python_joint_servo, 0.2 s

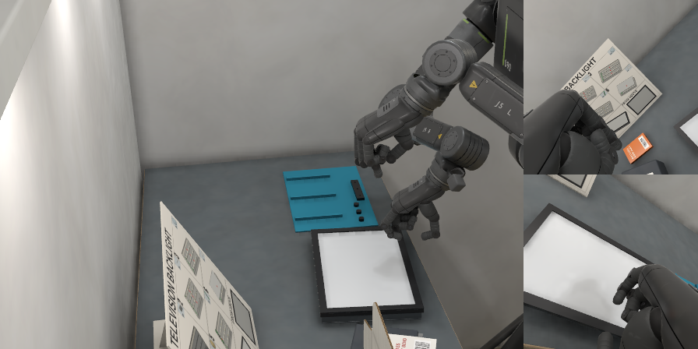R joints 46 -3 -90 103 13 -111 107, 299 113 882, -4 6 -100, 97 -25 -5, 22, tips 17 21 107, 17 73 108, 6 43 74, -10 41 66, -22 39 59. L joints 56 73 -31 120 76 -85 28, 416 331 1162, 0 0 -100, -98 20 0, 0, tips 21 -44 80, 18 -48 125, 6 -43 74, -10 -40 66, -22 -39 60. Torso joints 382. Base. Camera 693 1589 1827, -6 -89 -46, -99 9 -5
right.servo_j([0.799, -0.053, -1.564, 1.792, 0.222, -1.944, 1.868])
right.gripper.move(0.022)
right.move_thumb(0.017, 0.021, 0.107)
right.move_index(0.017, 0.073, 0.108)
right.move_middle(0.006, 0.043, 0.074)
right.move_ring(-0.010, 0.041, 0.066)
right.move_little(-0.022, 0.039, 0.059)
left.servo_j([0.981, 1.276, -0.548, 2.096, 1.333, -1.480, 0.490])
left.gripper.move(0.000)
left.move_thumb(0.021, -0.044, 0.080)
left.move_index(0.018, -0.048, 0.125)
left.move_middle(0.006, -0.043, 0.074)
left.move_ring(-0.010, -0.040, 0.066)
left.move_little(-0.022, -0.039, 0.060)
torso.move(0.382)
base.move(0.000, 0.000, 0.000)

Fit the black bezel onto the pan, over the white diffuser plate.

right.servo_j([0.987, -0.084, -1.576, 1.871, 0.445, -2.026, 1.980])
right.gripper.move(0.038)
right.move_thumb(0.015, 0.010, 0.115)
right.move_index(0.015, 0.085, 0.116)
right.move_ring(-0.010, 0.041, 0.065)
right.move_little(-0.021, 0.039, 0.059)
left.servo_j([0.979, 1.277, -0.548, 2.096, 1.332, -1.478, 0.489])
left.move_thumb(0.021, -0.045, 0.080)
left.move_middle(0.006, -0.043, 0.075)
left.move_little(-0.023, -0.038, 0.060)
